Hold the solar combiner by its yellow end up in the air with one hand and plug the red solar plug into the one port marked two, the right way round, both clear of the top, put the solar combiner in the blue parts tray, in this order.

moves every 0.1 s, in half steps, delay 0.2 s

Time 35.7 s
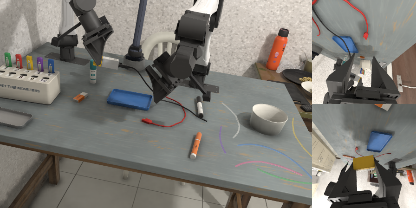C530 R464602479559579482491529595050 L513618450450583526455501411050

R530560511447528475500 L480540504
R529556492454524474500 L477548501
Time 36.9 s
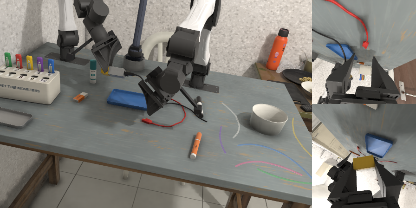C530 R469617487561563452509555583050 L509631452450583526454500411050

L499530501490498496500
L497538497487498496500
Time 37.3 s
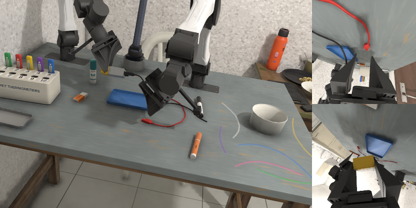C530 R469617487561563452509555583050 L509634454451584525454501411040

L490540488
L487536488
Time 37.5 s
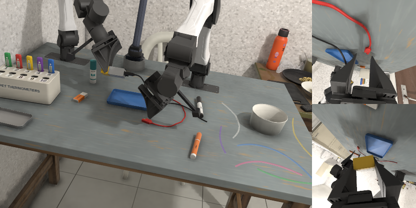C530 R469617487561563452509555583050 L509638455452584524454499411040

L488528489
L491520489
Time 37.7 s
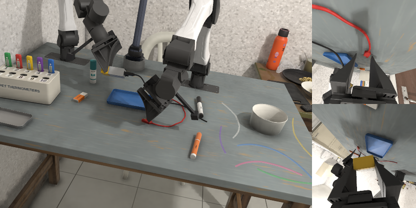C530 R469617487561563452509555583050 L508640455452585522454498411040

hold
L498510493499498499500
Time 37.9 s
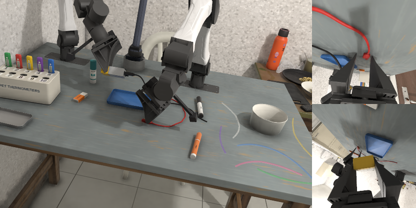C530 R469617487561563452509555583050 L507642454452585521454496411040

L500506494
hold
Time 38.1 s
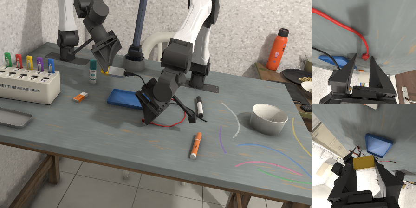C530 R469617487561563452509555583050 L507642454452585520455495411040

L500504497500498497460
hold
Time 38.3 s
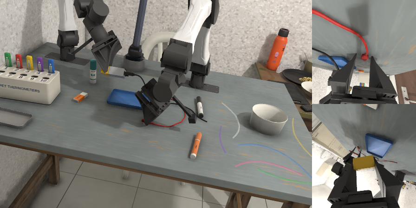C530 R469617487561563452509555583050 L507643454452585521455496411040

L500504497499500499500
hold
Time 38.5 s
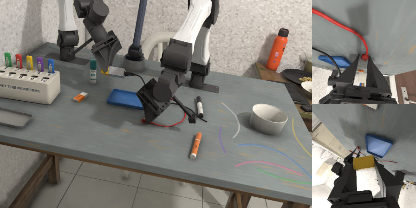C530 R469617487561563452509555583050 L507643454452585521455496411017

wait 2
R502488491493500499500 L503488500500500500500
R500492494492500500500 L503470503500502500500
R501492493489500500500 L504442504501500501500
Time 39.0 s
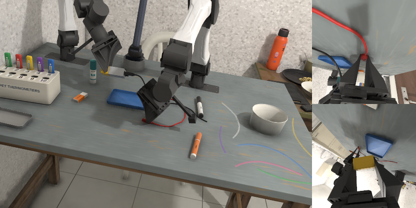C530 R469617487561563452509555583050 L507642454452585521455496411017

R502490491487500499500 L503416508500498500500
R504486487484500499500 L505396513492494503500
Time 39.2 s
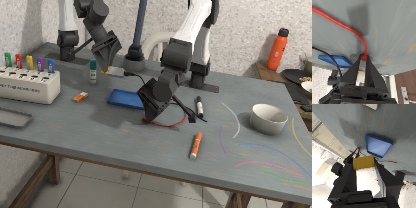C530 R469618488561563452509555583050 L507640453451585520455495411017

R508480483481500497500 L505386518482488505500
R509476481481500497500 L510384534469480510500
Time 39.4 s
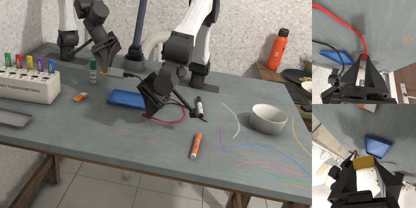C530 R468619488560563452508555583050 L507632453450585517455492411017

R509476481480502495500 L513392548458472513500
R511476483480502495500 L511416567446466518500
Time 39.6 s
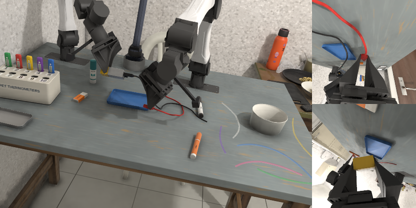C530 R469618488560562450508557582050 L507623455448585511458485410017

R509478484481502497500 L506440579439462522500
R509476481481502497500 L498468585436460525500
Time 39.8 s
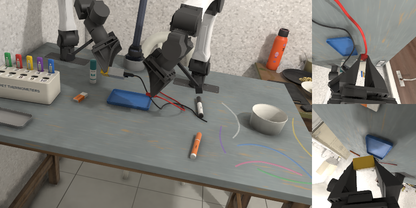C530 R469618488560561449508559580050 L509615462445583499463475410017

R508476480481500497500 L488484581439460528500
L480498572443460529500
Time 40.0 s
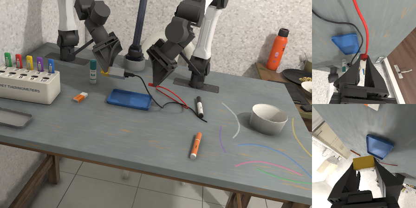C530 R469618487560560447509561579050 L509613472442580485470461413017

L473504562450462528500
L468508541460462526500
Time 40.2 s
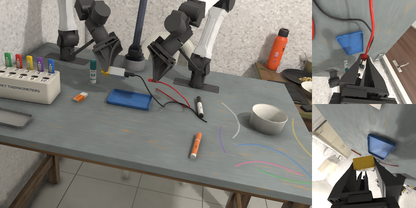C530 R469618487560559446509562578050 L508615482439574473475449418017

L464504519468464523500
L464494494477468519500
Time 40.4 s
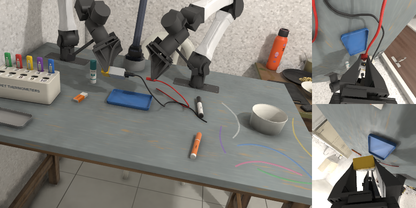C530 R469617487560559446509563577050 L506617489437569464481441422017

L466482477
L475478474
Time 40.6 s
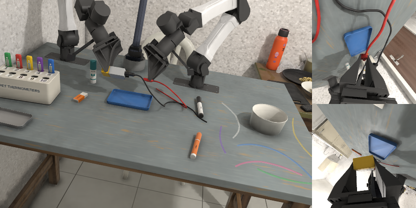C530 R469617486560558445509563577050 L503619491437565457486436424017

L484480479492488512500
hold
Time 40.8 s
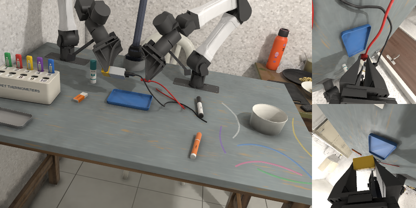C530 R469617486560558445509563577050 L501618489438562452491434425017

hold
hold
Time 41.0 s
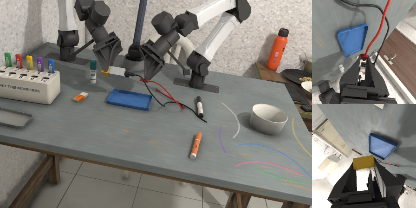C530 R469617486560558445509563577050 L501617488438560450494433426017

hold
L491494498499496504500
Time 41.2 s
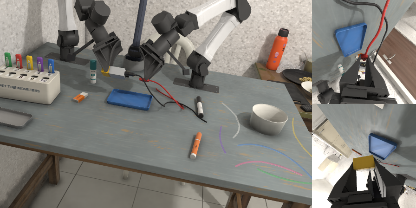C530 R469617486560558445509563577050 L500617488437560450495432427017

L484492496499496507500
L472488498499494510500
L462482497501492514500
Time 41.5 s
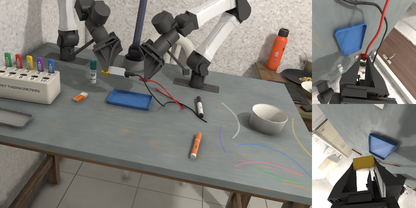C530 R469617486560558445509563577050 L500617488438560450495432427017

L455478496499492516500
L457478496
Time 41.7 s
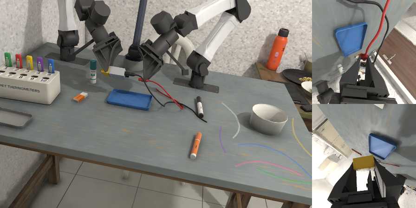C530 R469617486560558445509563577050 L498617488437560450495433426017

L464482494
L473486494499494510500
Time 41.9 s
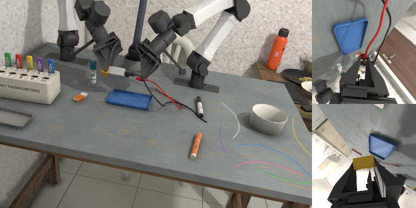C530 R469617486560558445509563577050 L495616489436558449497433426017

hold
hold
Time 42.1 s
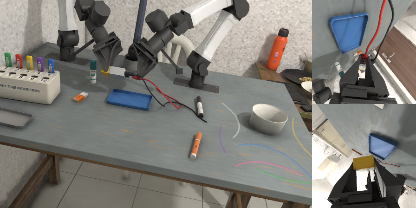C530 R469617486560558445509563577050 L493616489436557449499433426017

hold
hold
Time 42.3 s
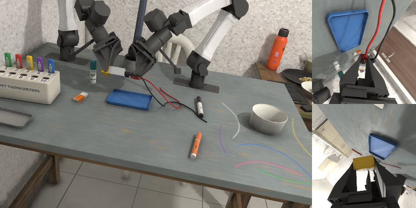C530 R469617486560558445509563577050 L492616489436557449500433426017

L491490498
L489490498
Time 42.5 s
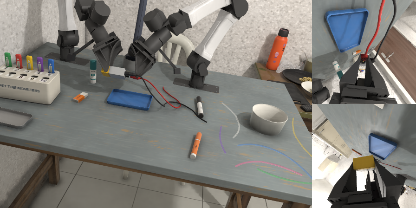C530 R469617486560558445509563577050 L492615488436556448500433426017

L484490499
L484490499
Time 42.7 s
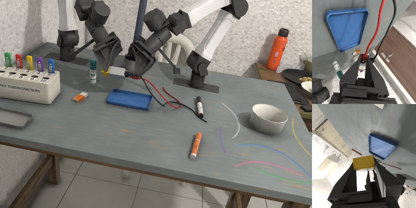C530 R469617486560558445509563577050 L491615489435556448500433426017

R509480490491500495500 L482488499500498506500
R514478491490498493500 L479486500500500508500
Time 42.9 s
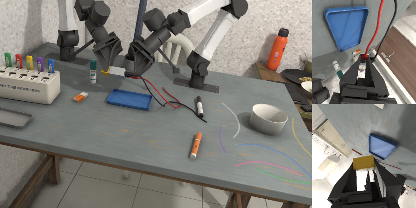C530 R469617486560558445509563577050 L490615489436557449500433426017

R519474491490496491500 L476482502500502511500
R524472492490494488500 L471480506501506514500
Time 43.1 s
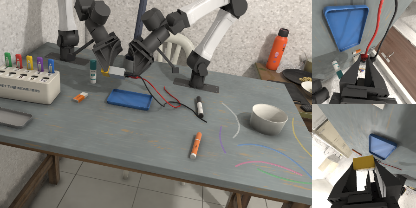C530 R469617486560558445509564577050 L490615489436557448501433426017

hold
R524472492
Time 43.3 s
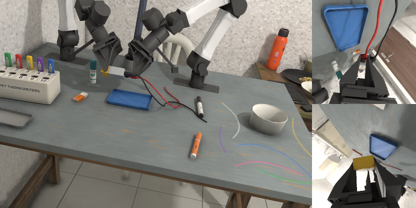C530 R469617486560558445509564576050 L490615489436556448501433426017

L473480505
hold
R527470492490492488500 L471478506499508516500
R538462494489488482500 L458470510502516524500
R554452495488482475500 L444458517503524532500
R568438497486476468500 L423442525505532542500
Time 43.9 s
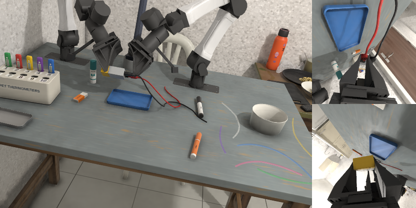C530 R469617486560558445509564576050 L489615489436556448501433426017

R584422501481468461500 L401424534504540552500
R599408504480462454500 L380404545503548562500
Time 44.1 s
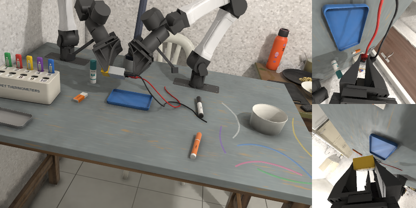C530 R470617486560557445509564576050 L489614488434555449502433426017

R612394508477456449500 L368386552502554569500
R615390505475452450500 L365382553500556568500
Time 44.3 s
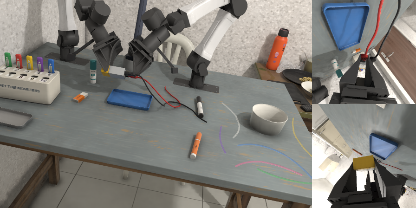C530 R470616486561557445509564576050 L489614489433555450502434425017

R613388504475450453500 L365382553497558565500
R615390505477454451500 L365384555500554565500
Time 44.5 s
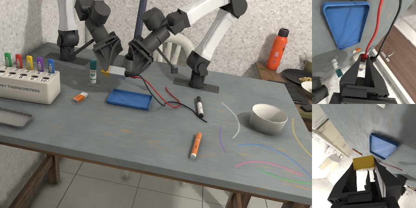C530 R471616486561557445509564576050 L488614489432554450502434425017

R617394512477458449500 L365388558501550566500
R615400516478460444500 L368392561504546569500
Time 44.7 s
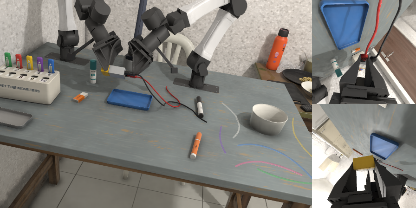C530 R471615486561557445508564576050 L487613488432554450502433426017

R613402516476460440500 L372392559506546573500
R609400511476456440500 L372388557505550575500
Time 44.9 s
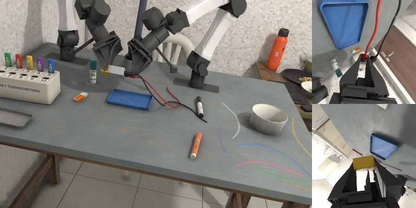C530 R471616486560558445508564577050 L487614489433555450501433425017

R611394504473452443500 L372382551500554574500
R612386499472448450500 L369380548497558568500
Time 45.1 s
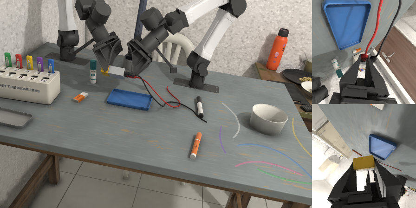C530 R470617487561557445510563577050 L487614489433555450502434425017

R615384499472448453500 L366380551496558564500
R616388503474450452500 L366382554499556564500
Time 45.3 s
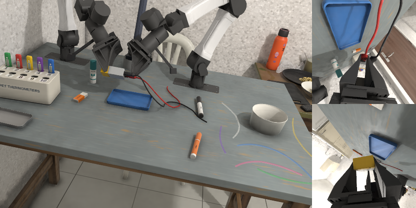C530 R470616486561557445510564576050 L487614489432554450503434425017

R617396512477454449500 L368388558501554566500
L371390561503552568500
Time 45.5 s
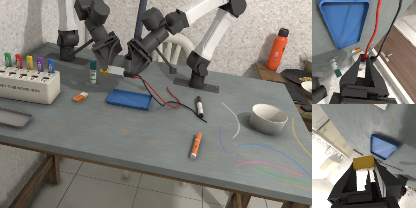C530 R470615486561557445509564576050 L486613488432553450502433426017

hold
hold
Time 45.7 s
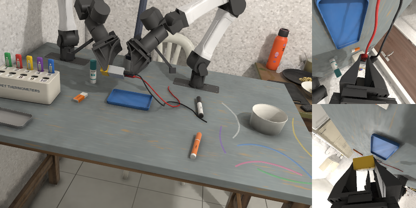C530 R470615486561557445509564576050 L486613488432553450502433426017

hold
hold
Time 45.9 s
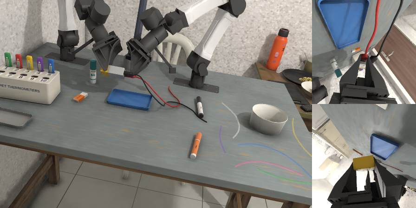C530 R470616486561557445509564576050 L486613489432554450502433425017

R597412507480462454500 L392410547504542558500
R581428504483470460500 L411430538503534547500
R562444500486478468500 L430450529503526535500
R547460497489484476500 L451468518502518524500
R531474496492492485500 L474486511501512514500
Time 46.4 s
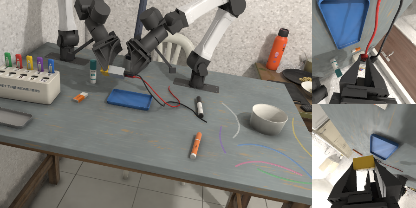C530 R470616486561557445509564576050 L486614489432554451501434425017

R514488494495498493500 L493502505500504503500
R494500495499504501500 L517514499500498492500
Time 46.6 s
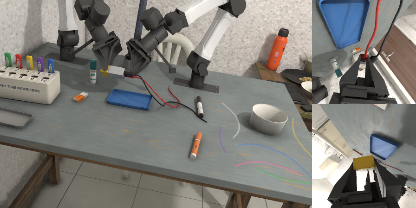C530 R470616486560558445509564576050 L487614489433555451501434425017

R477510495502510507500 L536524493498492482500
R474510495500510508500 L538524491496490480500
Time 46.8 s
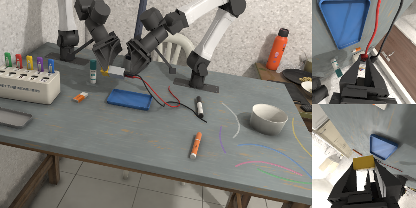C530 R469617486559558445509564576050 L487615489433556451501434425017

R479508497 L534520493
R496500499499502501500 L517510496498496490500
R508490497497498494500 L501500499499502499500
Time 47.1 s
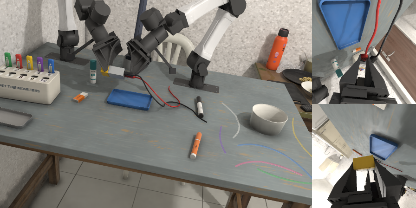C530 R468617486558559444509564576050 L488615489434556450501434425017

R511486497 L496498499500502500500
R511486497495498493500
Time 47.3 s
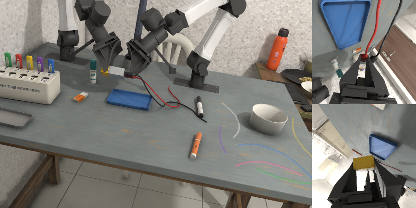C530 R469617486559559444509564577050 L488615489434556450501434425017

L497498500500502500500
L497498500
R508488494 L497498500500502500510
L497500500500502500507
hold
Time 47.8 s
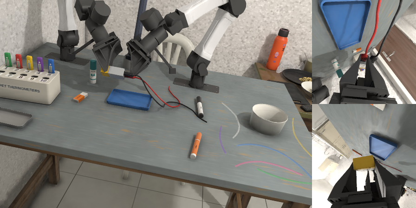C530 R469617486559559444509564577050 L488615489434556450501434425017

hold
hold
